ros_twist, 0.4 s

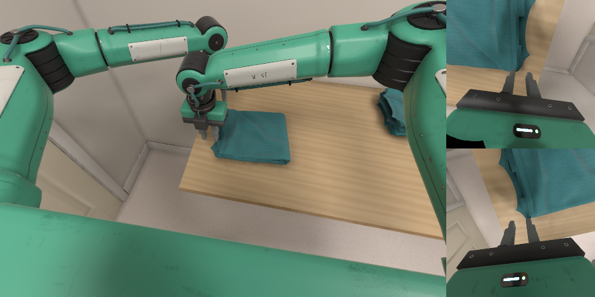R 488 107 81, 0 -9 -100, -6 -99 9, 24. L 643 104 83, -1 -10 -99, 7 99 -10, 24. Base. Camera 126 11 557, 56 9 -82, 15 -99 0

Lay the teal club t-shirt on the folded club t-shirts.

right_twist: {linear: {x: -0.001, y: -0.002, z: 0.001}, angular: {x: 0.01, y: 0.00, z: -0.09}}
right_gripper: {position: 0.024}
left_twist: {linear: {x: 0.001, y: -0.002, z: 0.002}, angular: {x: 0.01, y: 0.00, z: 0.00}}
left_gripper: {position: 0.024}
cmd_vel: {linear: {x: 0.000, y: 0.000}, angular: {z: 0.000}}
